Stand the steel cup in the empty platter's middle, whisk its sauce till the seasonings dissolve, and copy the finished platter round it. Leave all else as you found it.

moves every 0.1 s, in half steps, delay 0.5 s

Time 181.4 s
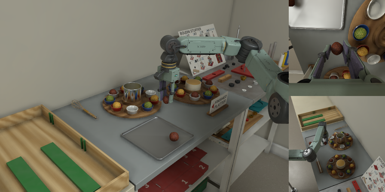C527 R527631513501600499427501568035e615578527

R472514569
R477520552
R486520532
R493514513
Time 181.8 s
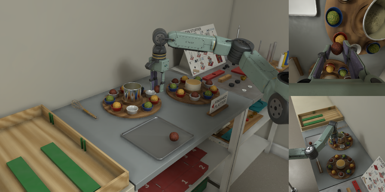C527 R518630537501600499427501568035e606580526

R498506501
hold
hold
hold
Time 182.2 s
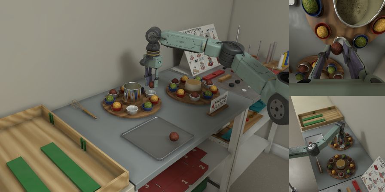C527 R512632552501600499427502568035e596583523

R498518500
R497536497501500502500
R497540497
R500530500
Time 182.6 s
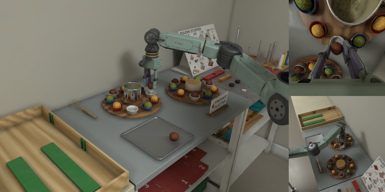C527 R511634554500600499427501568035e595584523

R500518500
R500510500500500500512
hold
hold
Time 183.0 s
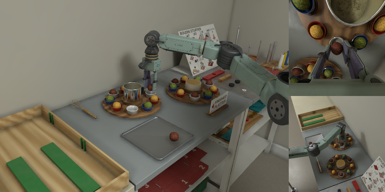C527 R511637553500600500427500568035e596586524

hold
R500496498
R501470494
R503438486500500500503
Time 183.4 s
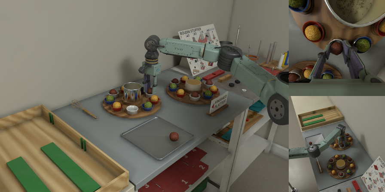C527 R511642553499600500427499568036e596588525

R508416461500498500500
R515414432500494500500
R521440406500492500500
R527468391499492498500
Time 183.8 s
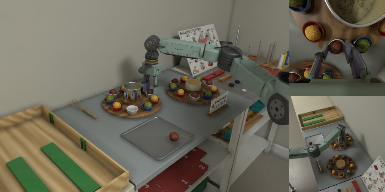C527 R511642553499600500427499568047e596588525

R528494381499490498500
R529508375498490500500
R529514375498490500500
R532516374498490500500
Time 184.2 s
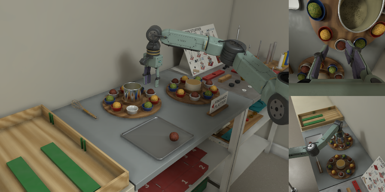C527 R512627545499600501426499567050e600580524

R530518371498490500500
R530518373498490500500
R527516375496490499500
R527514377496490499500
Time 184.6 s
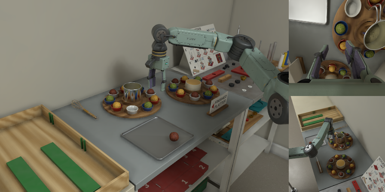C527 R518623521499600501421499562050e608576525

R526514389498490500500
R523514399498492500500
R520514412498492500500
R517514426498494500500
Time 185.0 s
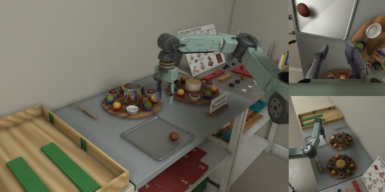C527 R525627495499600501417499556050e610574525

R509512455
R505508479
R501504494
hold
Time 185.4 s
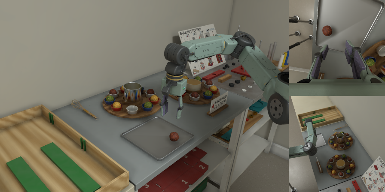C527 R530630471499600501413499550050e604572523

hold
R500522502
R500544502
R500552502499498498500
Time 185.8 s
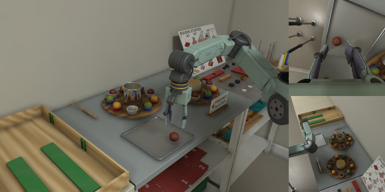C527 R533632461500600501412499548050e600571521

R500546500
R500540500500500500500
R500530500
R500520500
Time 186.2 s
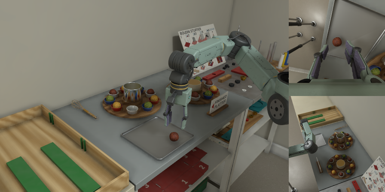C527 R533634460500600500412500548050e600572521

R500512500500500500483
R500506500
hold
hold
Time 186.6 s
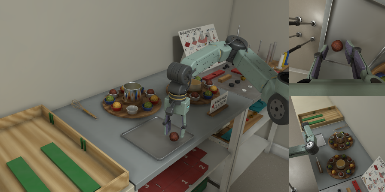C527 R533643460501600500412501547050e598577522

hold
hold
R500496502
R497476503
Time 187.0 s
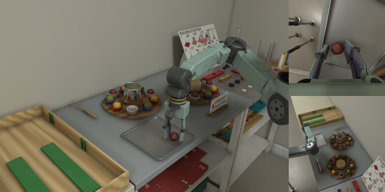C527 R533647460501600500412501547043e598578523

R491454510500496500500
R469446533500484500500
R446454561500472500500
R428470583500462500500
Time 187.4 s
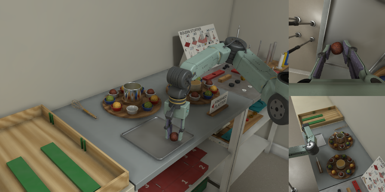C527 R533647460500600500412501547035e598578523

R416482594500458500500
R414488596500456500500
R416490596502456500500
R419492593501458502500
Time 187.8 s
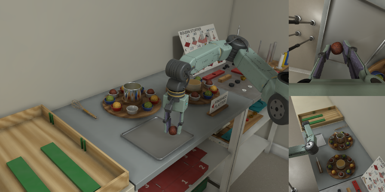C527 R530639464500600500410500543035e599576522

R425492586501460502500
R431492578501464502500
R437494569502468500500
R449502557502474500500
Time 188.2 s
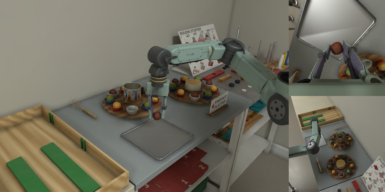C527 R513634482501600499401501515035e594579522

R457506547501478502500
R472508528503488503500
R487508511
R496506501
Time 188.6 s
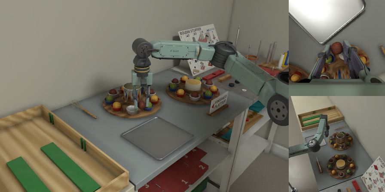C527 R498632500501600499401501486035e585583518

hold
hold
hold
hold
